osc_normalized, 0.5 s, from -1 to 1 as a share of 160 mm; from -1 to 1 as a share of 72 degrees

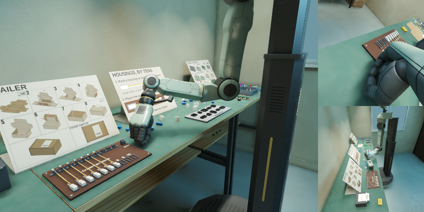R 313 345 779, 0 0 -100, -26 97 0, 0, tips 22 46 128, 25 65 131, 8 52 84, -13 49 75. Base. Camera -208 944 1157, 57 -78 -26, -81 -59 -2

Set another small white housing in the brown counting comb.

[0.064, 0.056, 0.237, 0.001, -0.001, -0.055, 1.00, 0.000, 0.000, 0.000, 0.000, 0.000, 0.000, 0.001, 0.001, -0.036, 0.000, 0.008, -0.026, 0.000, 0.000, 0.000]
